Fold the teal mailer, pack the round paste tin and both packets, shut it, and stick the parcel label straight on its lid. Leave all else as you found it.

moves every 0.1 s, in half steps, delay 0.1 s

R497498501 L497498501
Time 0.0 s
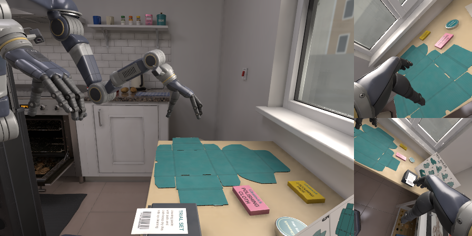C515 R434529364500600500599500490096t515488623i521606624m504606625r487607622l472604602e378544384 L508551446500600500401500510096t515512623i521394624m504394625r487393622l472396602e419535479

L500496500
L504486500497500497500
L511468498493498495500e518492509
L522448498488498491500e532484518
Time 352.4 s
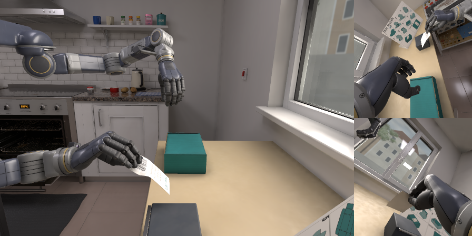C515 R477558368590543500543410500000t515540623i521550625m504552625r488546620l472549609e370557306 L491535437498600506464493593040t515481624i521425625m504426625r488425622l473423609e427505503

R504488591501502498500e555516565
R504488591501502496500e555510570
R504490587e550504566
R501492554
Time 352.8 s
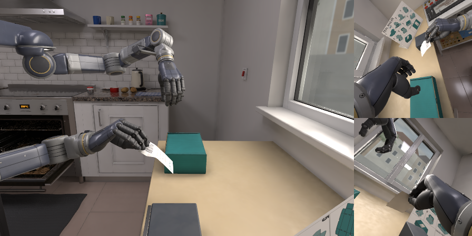C515 R479556388591542499542409499000t515540623i521550626m504552625r488546620l472549609e382561320 L491535437498600506464493593040t515481624i521425625m504426625r488425622l473423609e427505503

hold
R497498497
hold
hold
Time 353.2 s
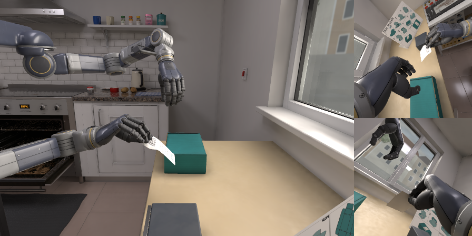C515 R479555395591542499542409499000t515540623i521550626m504552625r488546620l473549609e386561325 L491535437498600506464493593040t515481624i521425625m504426625r488425622l473423609e427505503

hold
B500503500
B501511500
B503522501
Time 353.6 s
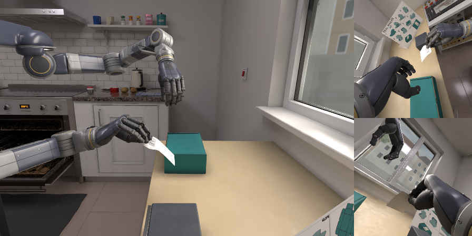C515 R479555396591542499542409499000t515540623i521550626m504552625r488546620l473549609e386561326 L491535437498600507464493593040t515481624i521425625m504426625r488425622l473423609e427505503

B505533502
B506543502
B507551502
B507556502
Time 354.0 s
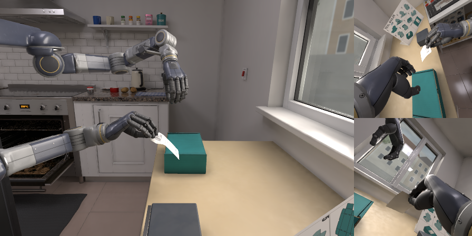C515 R484555408591542500542409499000t515540623i521550626m504552625r488546620l473549609e391561338 L496535450498600507464493593040t515481624i521425625m504426625r488425622l473423609e432505516

B508558502
B508558502
B507556503
B507551502
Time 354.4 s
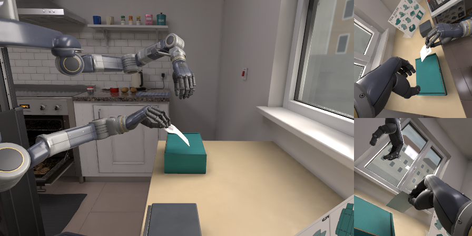C515 R493555434591542500542409500000t515540623i521550626m504552625r488546620l473549609e400561362 L505535476498600506463493593040t515481624i521425625m504426625r488425622l473423609e440505541

B506544502
B505535502
B503525501
B502513500
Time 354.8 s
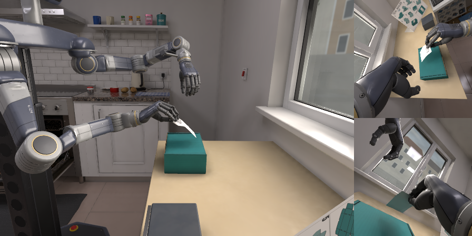C515 R500555454591542500542409500000t515540623i521550626m504552625r488546620l473549609e408562381 L512535496497600506462493592040t515481624i521425625m504426625r488425622l473423609e446505560

hold
hold
hold
hold
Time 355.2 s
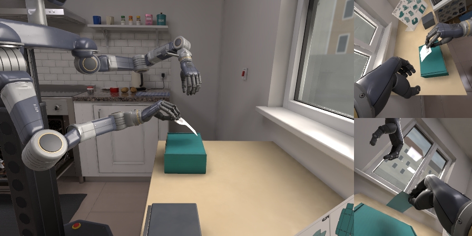C515 R501555456591542501542409500000t515540623i521550626m504552625r488546620l473549609e409562384 L512535498498600506463493592040t515481624i521425625m504426625r488425622l473423609e447505563

Rt503513495m500495497
hold
hold
hold
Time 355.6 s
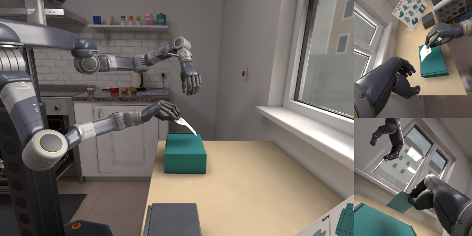C515 R501555457591542501542409500000t515540624i521550626m504552625r488546620l473549609e409561385 L513535498498600506462493592040t515481624i521425625m504426625r488425622l473423609e447505563

R503516497500502500500 L498518476
R510534497500504500500 L502538456
R511540500 L503548448
R504534500 L503546446501500498500
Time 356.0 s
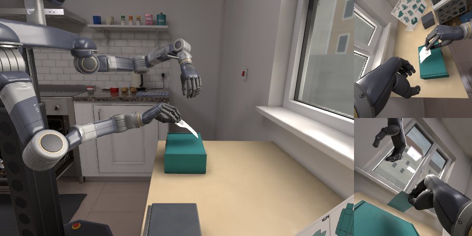C515 R503560456591542499542409499000t515540624i521550626m504552625r488546620l473549609e409562386 L513540492497600506462493592040t515481624i521425625m504426625r488425622l473423609e450509560

R493530497 L501546445e515520476
R482526497 L501544447e516516474
R479526499 L500544449e517516472
R481526499 L502546449499500497500
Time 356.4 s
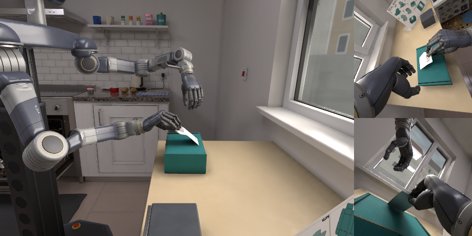C515 R502566456591542499542409499000t515540624i521550626m504552625r488546620l473549609e407563387 L514550482498600507463493592040t515481624i521425625m504426625r488425622l473423609e452511556

R484526498 L502548449
R488526498 L497548450
R490526498 L494548453501500498500
R489524500 L492550454
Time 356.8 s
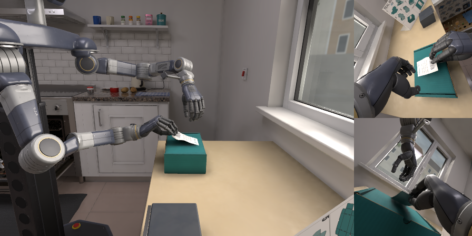C515 R499572456591542499542409499000t515540624i521550626m504552625r488546620l473549609e405565387 L514560471499600506462494592040t515481624i521425625m504426625r488425622l473423609e455516549

R490522498 L492552454e508520473
R492518499 L492552459e508518473
R496510499 L493546474
L496540492501500498500
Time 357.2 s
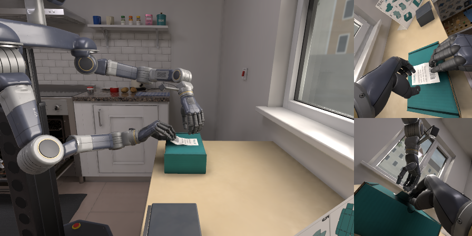C515 R497577456591541499541409499000t515540624i521550626m504552625r488546621l473549609e404566388 L513572462499600507463494592040t515481624i521425625m504426625r488425622l473423609e457521543

L498530499
L499522502
L498510499
Rm500497498 L497508501i500499501
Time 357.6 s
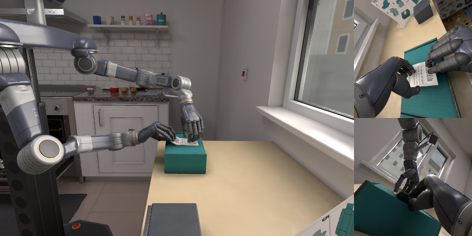C515 R497578456591542499542409499000t515540624i521550626m504551625r488547621l473549609e404566388 L513579461500600506462494592039t515481624i521426625m504426625r488425622l473423609e457525542

L497506501
hold
Rt502510497i499491497m501498499
R500496500t501503499i500497499m500499500r500499500
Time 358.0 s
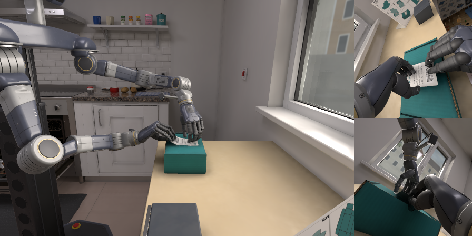C515 R497578456591542499542409499000t516540624i521550626m504552624r488547621l473549609e404566388 L513579460500600506462495592039t515481624i521427625m504426625r488425622l473423609e457525542

R501492498t500499500i500501500m500501500r500501500l500501500 Li501497501
R503490499t500498500i500503500m500502500r500502500l500503500
R503490499t500497500i500505501m500504500r500504500l500504500
R500492500t500496500i500505500m500505500r500505500l500505500
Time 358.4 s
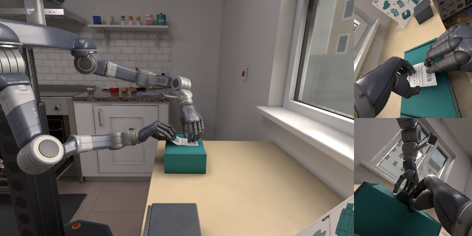C515 R498576456591542499542409499000t516538624i521552626m504553625r488549621l473551609e404566388 L513579460500600506462495592039t515481624i521427625m504426625r488425622l473423609e457525542

R498490499t500488500i500515500m500511500r500515501l500515500 Li500496501
R489490500t500487500i500512500r500513500l500511500
R477490500t499489500i500507500m500507501r500511500e494502493
R456490498t499494500l500505500e482506487
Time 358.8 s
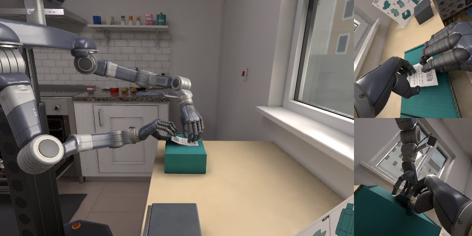C515 R497575456591542499542409499022t516527624i521565626m504563625r488561621l472563609e404566387 L513579461500600506462495592040t515481624i521426626m504426625r488425622l473423609e456525542

R437486498e466510483
R425472483t500504500e456508471 Li499495500
R428462471t500506500e460500459
R455474479t500506500
